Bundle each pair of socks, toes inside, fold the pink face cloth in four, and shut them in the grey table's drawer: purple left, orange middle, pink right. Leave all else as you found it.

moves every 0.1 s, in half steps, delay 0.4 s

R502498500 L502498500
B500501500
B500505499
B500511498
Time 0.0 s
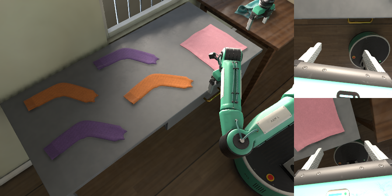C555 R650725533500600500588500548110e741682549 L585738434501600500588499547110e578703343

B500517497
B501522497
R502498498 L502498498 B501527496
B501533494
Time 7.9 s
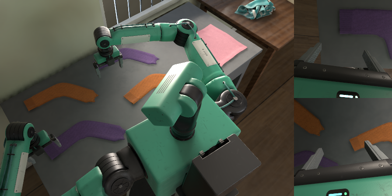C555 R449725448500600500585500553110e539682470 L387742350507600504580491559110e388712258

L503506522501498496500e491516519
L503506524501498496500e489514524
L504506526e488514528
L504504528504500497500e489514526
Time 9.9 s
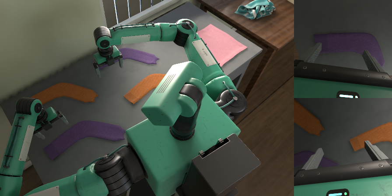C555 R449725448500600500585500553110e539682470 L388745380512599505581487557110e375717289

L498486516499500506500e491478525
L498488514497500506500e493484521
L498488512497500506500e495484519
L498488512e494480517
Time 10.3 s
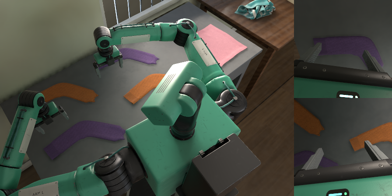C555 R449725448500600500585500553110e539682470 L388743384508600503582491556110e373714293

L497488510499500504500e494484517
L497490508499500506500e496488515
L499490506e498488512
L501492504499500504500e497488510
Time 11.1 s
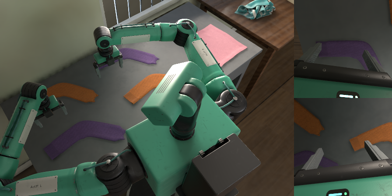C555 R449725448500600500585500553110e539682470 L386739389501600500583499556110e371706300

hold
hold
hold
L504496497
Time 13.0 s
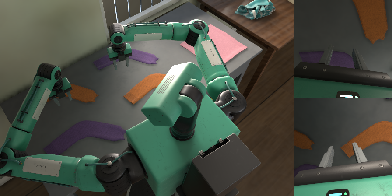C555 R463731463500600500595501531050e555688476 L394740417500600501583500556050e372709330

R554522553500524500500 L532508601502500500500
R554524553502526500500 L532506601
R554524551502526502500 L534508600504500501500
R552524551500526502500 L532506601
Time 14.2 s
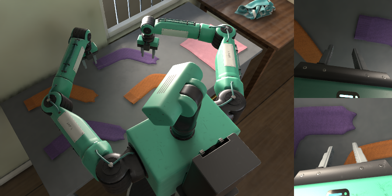C555 R498750499497600501596503474050e592697477 L416748485498600507583498556050e408706390

R505502503 Le503502504
hold
R500498498
L500498498
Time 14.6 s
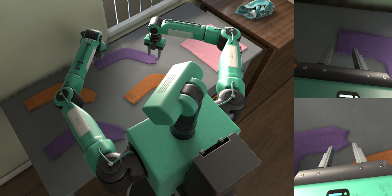C555 R506757506498600501592503462050e596700476 L420756499487596523583498556050e413709394

hold
R499496496 L497498496
R499494496 L495498497
hold
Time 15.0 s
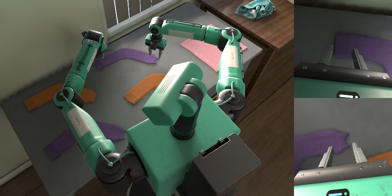C555 R506757507498600501592503462050e596700476 L420756499486596525583497556050e412709394

hold
L499498496
hold
R498506498 L497506496
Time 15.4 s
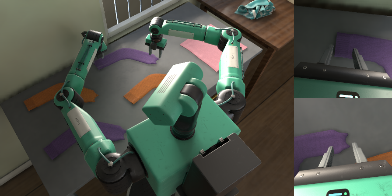C555 R506757507498600501592503462050e596700476 L419756499486596525583497556050e412709394

R494524501500498500500 L492524499505498503500
R492536503 L490534501
R494536503500498500500 L492534499502498502500
R496522501 L498520498502498502500
R500508498 L499508496
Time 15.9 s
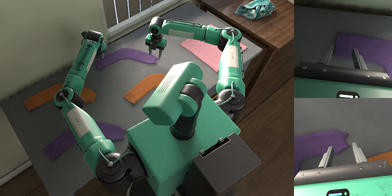C555 R506758507497600501592503462050e595701476 L419757499486596525583497556050e412711393

R499500496
hold
hold
R500498498
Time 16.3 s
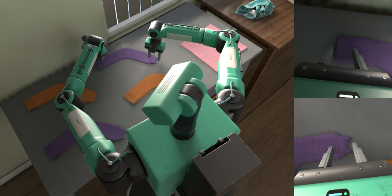C555 R505764508497600501593503463050e594704476 L418763499484595527582498557050e412713392

R500500498 L502500498
R500504498 L502504498
R500504498 L500504498
R500504498 L499504496
R499502496 L499504496
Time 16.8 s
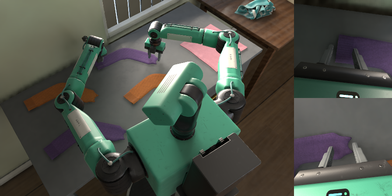C555 R505765508497600501593503463050e594704476 L418764499484595527582498557050e412714393

R499504496 L499504496
R500504498 L500502498
R500504498 L500502498
R500504498 L500504498
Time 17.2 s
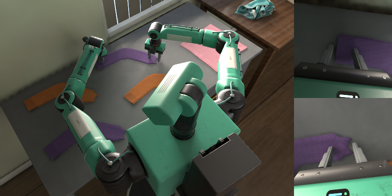C555 R505766508497600501593503463050e594704476 L418765499484595527582498557050e412714393

R500504498 L500504498
R500504498 L500504498
hold
hold
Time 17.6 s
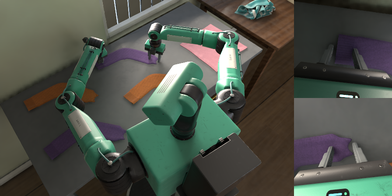C555 R505768508497600501593503463050e594705476 L418766499484595527582498557050e412715392

R500504498
L499502496
L499504496
hold
L500504498
hold
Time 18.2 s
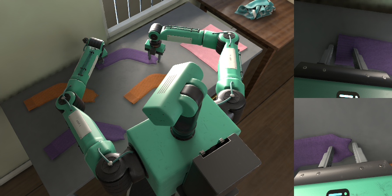C555 R505768508497600501593503463049e594705476 L418767499484595527582498557050e412715392

hold
R500504498500500500460 L500504498500500500460
R500504498500500500460 L500504498500500500460
R500504498500500498460 L499504496498500500460
R502504498500500498490 L497504496498500500490
R502506498500500498495 L497504496500500500494
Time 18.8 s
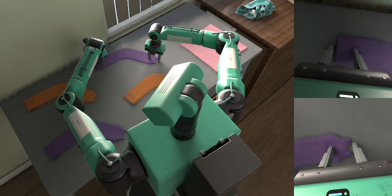C555 R505768508497600501593503463049e595705476 L418767499484595528582497557042e412716392

R502506498498500498492
R502506498498500498495
hold
hold
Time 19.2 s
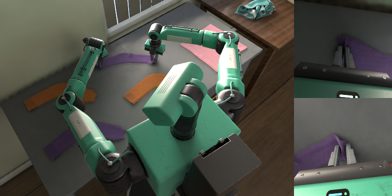C555 R505767508496600502593504463007e594705476 L418767499484595528582497557005e412716392

L497506496498500500490
hold
hold
hold
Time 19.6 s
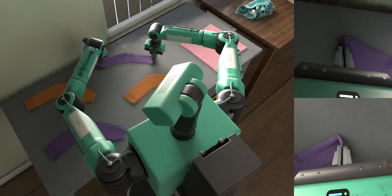C555 R505767508497600501593504463003e594705476 L418767499484595528582497557005e412716392

hold
R495476493 L497476492496500501500
R488444488499500496500 L498444488494500501500
R482414484 L500412484494500499500
R479400479499500496500 L501402478494500499500
R474400471499500496500e469456506 L498402470492500497500
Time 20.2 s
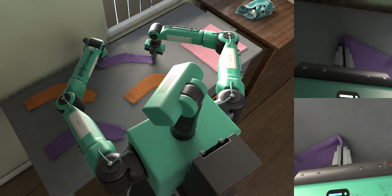C555 R505767508497600501593503463003e594705476 L418767499485595527582497557004e412715393

R468410460499498496500 L492412459492498497500
R461434441 L479436436491496495500
R457460421500496498500 L470462413491496495500e440490450
R458480415500496498500e464486501 L462484402493496495500
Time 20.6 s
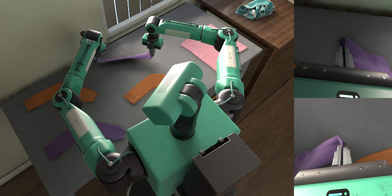C555 R500750504499600500593501463003e590697477 L418749496485596523582499557004e410706392

R460492413500494500500 L460494399493496495500
R460498413 L459500397493494495500e439514428
R459498411498496500500 L462500398493494495500
R461500409498494500500 L462502398493496495500
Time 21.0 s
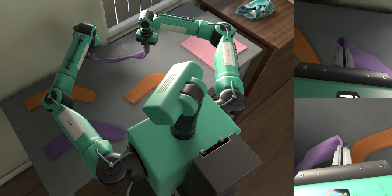C555 R493738494501600500593500464003e584693478 L415738484487598517581500559004e402702386

R461502411500494500500 L459504397493496495500
R459498411500494500500 L460502399493494495500
R459498411 L462500398493494495500
R460500413500496500500 L464500398493494495500e466502418
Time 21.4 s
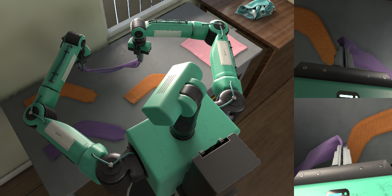C555 R485737475501600500595499467003e577690478 L406736464490599513579499562004e388705369

R462500412500494500500 L462502398493494495500e467486412
R462498412500494500500 L462502398493496495500e471476409
R461498411498494500500 L462500398493496495500e477484408
R462498412 L464500400493494495500e483496407
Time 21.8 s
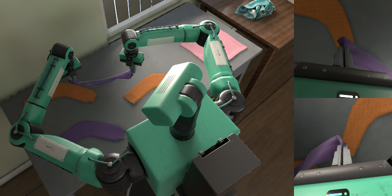C555 R475737454501600500596499471003e562691477 L397737440494599509576499565004e376708346

R462500416500496502500 L464500400493494495500e490498413
R462502414500494502500 L464502400494496497500e493496408
R461504411 L464504400494496499500e497494408
R463510410 L464510402e503496407
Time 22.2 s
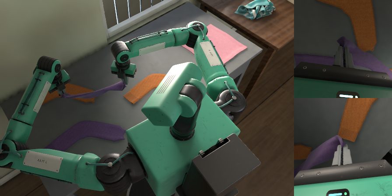C555 R466737435501600500597499475003e547690474 L389737418497600504574499567004e371704326

R464512416500498500500 L465512406498498498500
R470512428 L471512419
R476512445 L477510437
R488506469 L489504465498500500500
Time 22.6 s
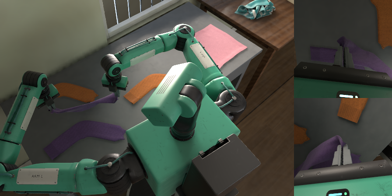C555 R457738417501600500597499478003e532690467 L380738397499600500572500570004e370703304

hold
hold
hold
hold
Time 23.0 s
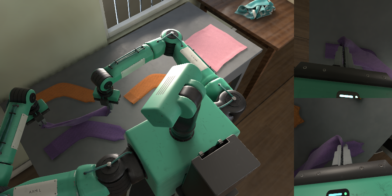C555 R451741403501600501598499478003e522691462 L374741381500600500571500570004e373702290

L502498498
R504498499 L504498499
R506498499 L506498499
hold
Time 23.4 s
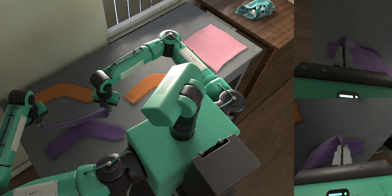C555 R450741403501600500598499478003e522691462 L374741381500600499571501570004e372702290

hold
hold
R502502498 L502500498
R507518491 L507516491
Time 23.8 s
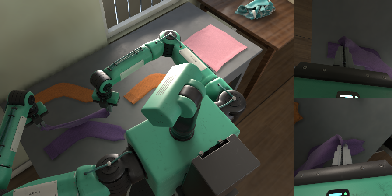C555 R451741402501600500598499478003e522691462 L374741381500600499571501570004e373702290

R511536480500498502500 L514534482
R514550472 L518550471502498500500
R515556466 L519556465
R517556459498498500500 L521558461
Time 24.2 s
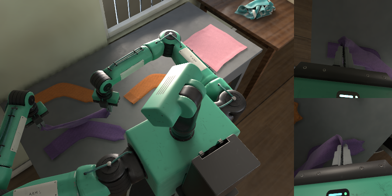C555 R451742402501600500598499478003e521692462 L374742380500600499571500570004e373702289

R518554457 L520554459
R518546457 L519544459
R519536459500500502500 L519534459
R516524468e489510491 L515522466
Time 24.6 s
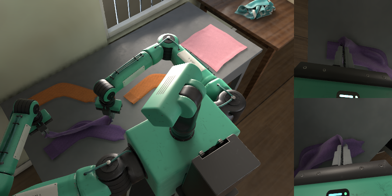C555 R453753396500600500598500479003e520698460 L378753374500600500571500571004e375703281

R511514474 L513512474
R506504487 L506504487
R505500495
L502498500
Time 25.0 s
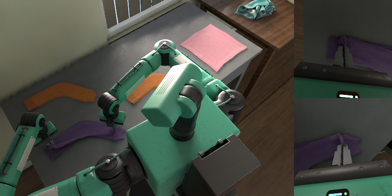C555 R457762387500600500598500480003e517703458 L381762366500600500571500571004e378701273

hold
R502498500500500500540 L502496498500500500540
R502498500500500500540 L502498500500500500540
R502498500500500500540 L502498500500500500533
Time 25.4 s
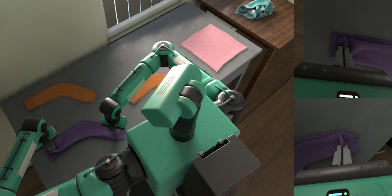C555 R458763385500600500598500480003e516703457 L382764363500600500571500571004e379701271

R502500500500500500526
hold
hold
hold
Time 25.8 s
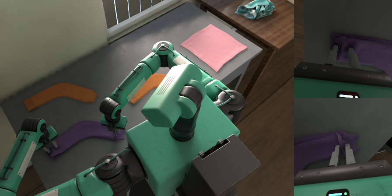C555 R458763385500600500598500480035e516703457 L382764363500600500571500571044e379701271

hold
hold
hold
L504498501
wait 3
R533498493 L479498477
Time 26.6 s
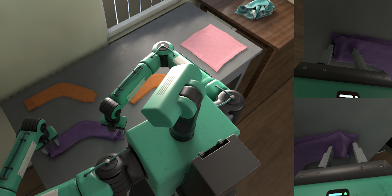C555 R458764385500600500598500480050e516704457 L382764363500600500571500571050e379701271

R563496485 L455496454
R578478483502508500500 L445476441500508502500
R573458486502516500500 L447452451500516502500
R536436509500518500500 L453432493500518500500
R491426536500518500500 L459428538498516500500
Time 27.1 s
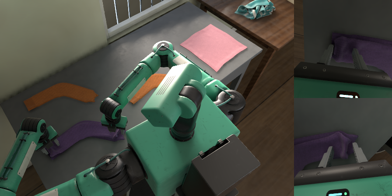C555 R462764384500600500598500480050e518704459 L379764360500600500571500571050e381699267

R454440559 L458442575498510500500
R435462570500504500500 L456464593500504500500e455526597
R428480575 L458480601
R428488577 L458488603
